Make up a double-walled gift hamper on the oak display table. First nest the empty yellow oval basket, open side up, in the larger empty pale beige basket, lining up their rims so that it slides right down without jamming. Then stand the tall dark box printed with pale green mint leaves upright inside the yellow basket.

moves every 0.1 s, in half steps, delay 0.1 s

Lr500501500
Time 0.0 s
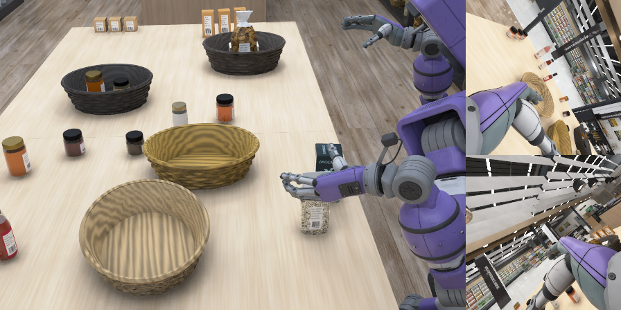C530 R590628639406511469467466588096t515488623i521606624m504606625r487607622e665703643 L537649493459508591583463541096t515512623i521394624m504394625r487393622e613703459

L497496507496502503500t500494501i500506501m500506500r500506500
L492488515491506507500t500489501i500511501m500512500r500512500
L482476531484514515500t500488501i500512501m500512500r500512500
L471464549475520522500t500487500i500512500m500512500r500512500
L461460566468526529500t500488500i500511500m500512500r500512500
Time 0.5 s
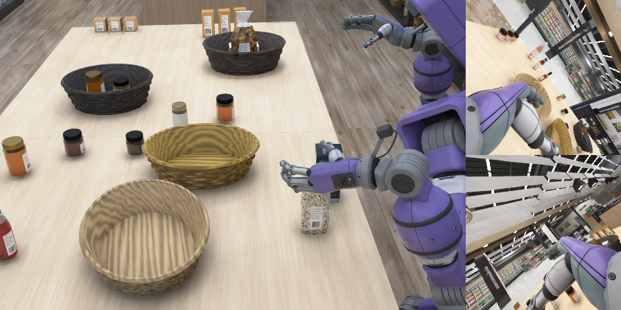C530 R590628639406511469467466588096t515488623i521606624m504606625r487607622e665703643 L534645497465513593588473538078t515500624i521407626m504406625r488406622e609701457

L455462578462530532500t500488500i500510500m500512500r500512500
L452470582462532532500t500488500i500511500m500512500r500512500
L450478582462532530500t500497500i500502500m500501500r500505500
L448484587462532532500t501485498i500508499m500504499r500504500
L449492589462534532500t500499500i500504500m500505500r500503500
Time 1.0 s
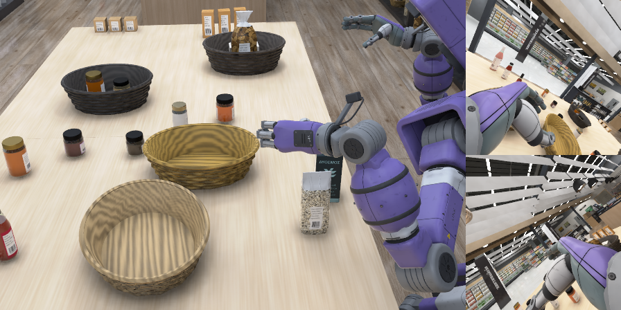C530 R590628639406511469467466588096t515488623i521606624m504606625r487607622e665703643 L523638518484538591599508514049t515485624i521421626m504420625r488422622e591688455

L449500589464534530500t500498500i500504500m500505500
L448506587464534530500t500495500i500504500m500501500
L449512589464536530500t501481496i500511498m500503499
L449520591464536530500t500502500i500499500m500501500
L450528586466536529500t499508501
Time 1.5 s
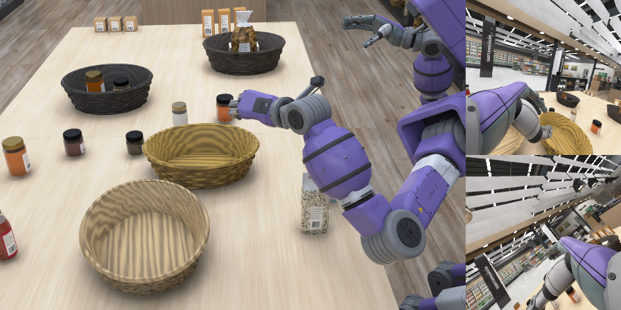C530 R590628639406511469467466588096t515488623i521606624m504606625r487607622e665703643 L510640541498565576591533474025t516469622i521432624m504426625r488425622e573671458

L452536584468538529500i500494501
L455544580468538529500
L457552577468538531500
L463560574468538531500
L466570570468540531500
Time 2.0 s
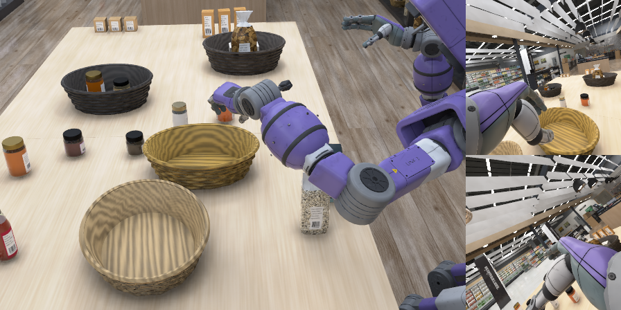C530 R590628639406511469467466588096t515488623i521606624m504606625r487607622e665703643 L498652562501585553564540434039t515480624i521426625m504426625r488425622e560652468

L472578559470540531500
L477586548472538530500e466480558
L485588537476534526500
L492590527479530523500
L497582519487522518500
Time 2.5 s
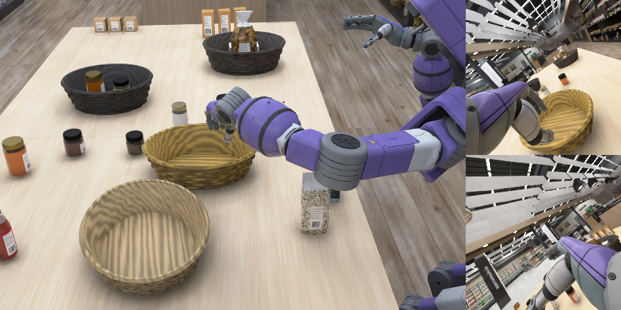C530 R590628639406511469467466588096t515488623i521606624m504606625r487607622e665703643 L491674574492595530527531409040t515480624i521426625m504426625r488425622e550642483

L501570508493512509500
L502550502
L502530500
L502516500
hold
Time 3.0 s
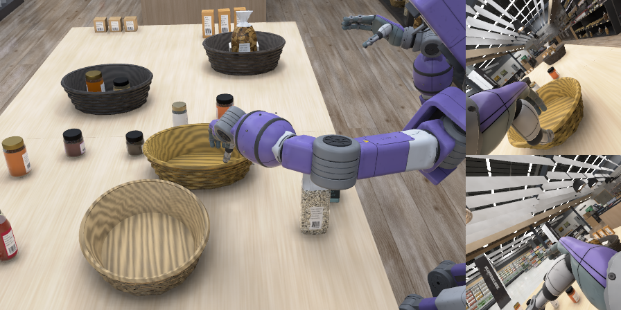C530 R590628639406511469467466588096t515488623i521606624m504606625r487607622e665703643 L491688576488596526518528406040t515480624i521426625m504426625r488425622e549644486

hold
hold
L498506502t500496500i500504500m500503500r500504500
L497514505t500494500i500509500m500509500r500509500
L498526510i500505500m500510500r500507500
L496536513t500496500i500506500m500505500r500505500
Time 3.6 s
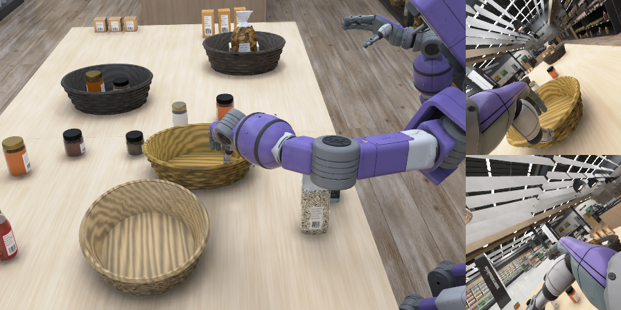C530 R590628639406511469467466588096t515488623i521606624m504606625r487607622e665703643 L491690576488596526518528406032t515477624i521430626m504430625r488429622e548645487

L496546515t500496500i500504500m500503500r500504500
L494550517t500496500m500501500r500503500
L494550517t500497499i500503499
L494546515t501489497i500507498m500504499
L496534511500502502500t500498500i500501500m500501500
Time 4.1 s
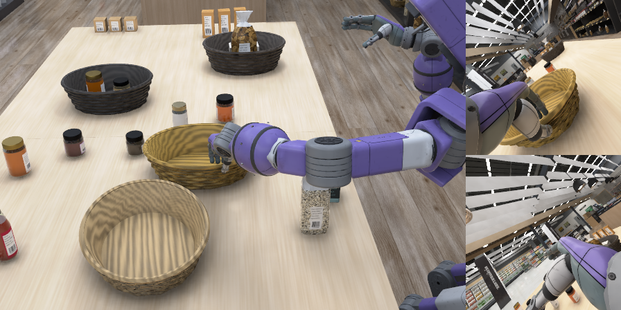C530 R590628639406511469467466588096t515488623i521606624m504606625r487607622e665703643 L490702580489596526518528406020t515471624i521437625m504436625r488436622e546647492

L497528509t501493498i500503499m500502499
L499518506500500500500t499504502i500496501m500498501
L498508502
L500502500
Lt500502500
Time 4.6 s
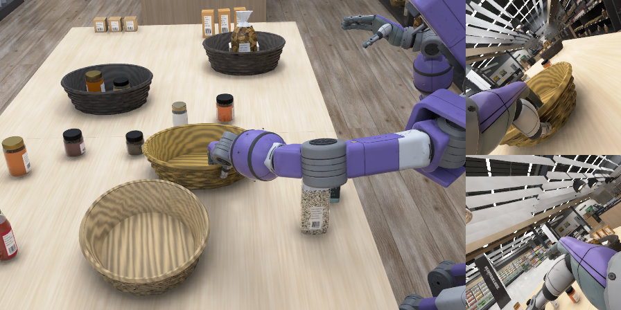C530 R590628639406511469467466588096t515488623i521606624m504606625r487607622e665703643 L489708582488596526517528405016t515468624i521438625m504437625r488436622e545650495

hold
L500500500
Lt500497500i500503500m500504500r500503500
Lt500495500i500505500m500506500r500505500
Li500505500m500506500r500505500
Lt500496500i500505500m500506500r500505500
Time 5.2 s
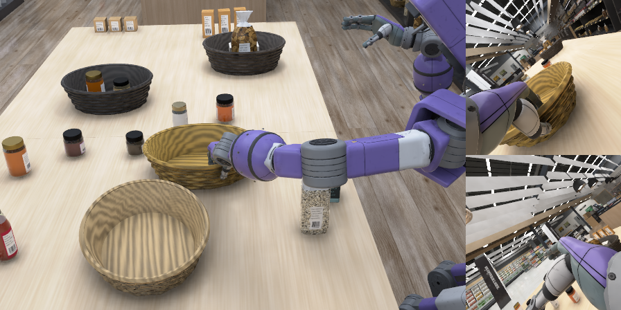C530 R590628639406511469467466588096t515488623i521606624m504606625r487607622e665703643 L489708583488596526517528406011t515466624i521440625m504441626r488440622e545650495

Lt500496500i500505500m500506499r500505500
Lt500496500i500505500m500506499r500505500
Lt500496500i500506500m500501499r500505500
Lt500496499i500502499m500502499r500506500
Lt501491496i499505497m500504498r500502499
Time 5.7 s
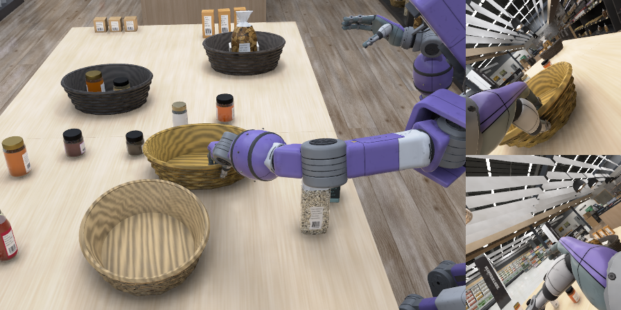C530 R590628639406511469467466588096t515488623i521606624m504606625r487607622e665703643 L489708583488596526517528406003t515463625i521445627m504445626r487446622e545650495

Lt502485494i499507496m500505498r501504498
hold
L500494500m501505498r501503499
L500484500
L500462500
